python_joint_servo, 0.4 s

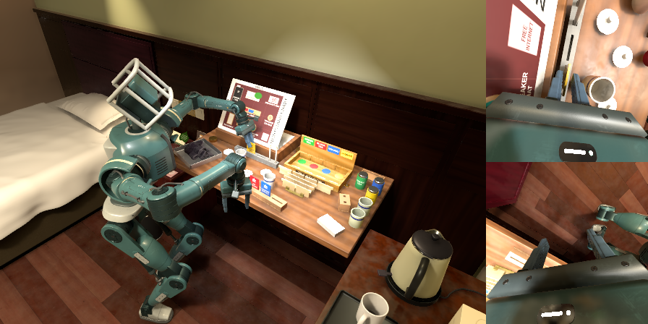R joints 113 40 -105 102 -73 87 128, 454 -168 407, 0 0 -100, -94 -35 0, 74. L joints 71 83 -66 110 -89 71 -4, 457 369 364, 36 -22 -91, -51 -86 0, 18. Torso joints 323. Base. Camera 588 -1046 1239, -10 81 -57, 99 12 0
right.servo_j([1.979, 0.698, -1.839, 1.773, -1.270, 1.515, 2.238])
right.gripper.move(0.074)
left.servo_j([1.241, 1.440, -1.148, 1.926, -1.545, 1.242, -0.066])
left.gripper.move(0.018)
torso.move(0.323)
base.move(0.000, 0.000, 0.000)

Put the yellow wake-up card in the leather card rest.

left.servo_j([1.241, 1.442, -1.147, 1.926, -1.545, 1.241, -0.067])
left.gripper.move(0.001)
